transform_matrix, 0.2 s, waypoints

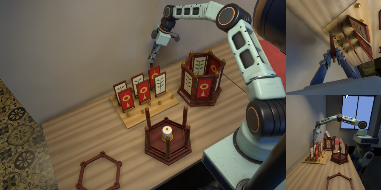R 730 8 198, 16 40 -90, -93 38 0, 18. Base. Camera -135 446 984, 61 -25 -75, -48 -87 -10
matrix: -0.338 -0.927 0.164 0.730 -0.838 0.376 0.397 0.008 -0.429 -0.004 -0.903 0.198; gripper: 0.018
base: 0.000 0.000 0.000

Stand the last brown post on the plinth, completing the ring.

matrix: -0.339 -0.927 0.162 0.723 -0.838 0.375 0.396 0.010 -0.428 -0.002 -0.904 0.240; gripper: 0.010
